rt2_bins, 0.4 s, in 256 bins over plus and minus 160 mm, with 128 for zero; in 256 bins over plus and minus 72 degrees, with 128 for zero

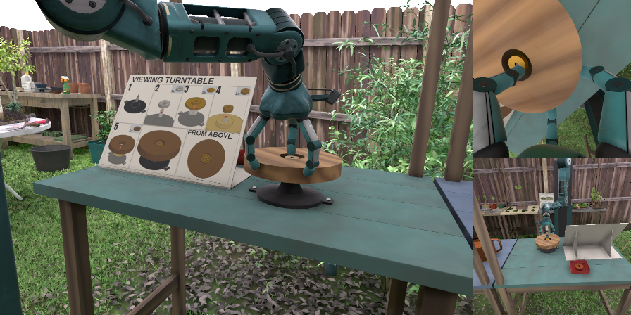R 408 -170 100, 19 2 -98, -98 -6 -19, 100, tips 0 -59 152, 50 29 152, -51 29 152. Base. Camera -187 -343 239, 88 41 -22, 43 -90 3

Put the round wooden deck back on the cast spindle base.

0 113 127 168 127 128 128 86 128 128 128 128 128 129 128 128 129 128 128 128
